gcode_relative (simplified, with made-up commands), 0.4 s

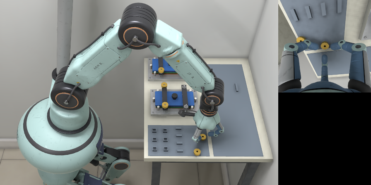R 438 -65 31, 0 0 -100, 64 77 0, 35, tips 0 -26 132, 22 13 132, -22 13 133. Base. Camera 194 -843 1209, 0 64 -77, 100 -1 -1

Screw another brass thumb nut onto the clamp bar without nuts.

G91 G1 X0.8 Y-0.2 Z-1.5 A0.0 B0.0 C0.0 S35.2
